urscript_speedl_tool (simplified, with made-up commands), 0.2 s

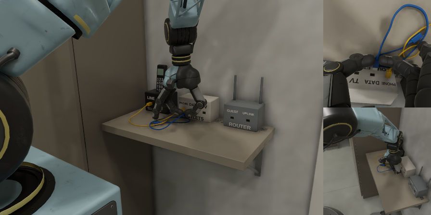R 67 291 872, 5 99 9, -87 -1 49, 6, tips 0 -16 158, 30 95 176, 0 13 160, -30 95 176. Camera 329, -1 29 96, 100 3 0

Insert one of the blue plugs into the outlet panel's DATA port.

speedl(in_tool([-0.006, -0.006, 0.008, 0.01, -0.01, -0.09]), a=5)
rq_move(255)
set_thumb([0.000, 0.000, 0.000])
set_index([0.000, 0.000, 0.000])
set_middle([0.000, 0.000, 0.000])
set_ring([0.000, 0.000, 0.000])
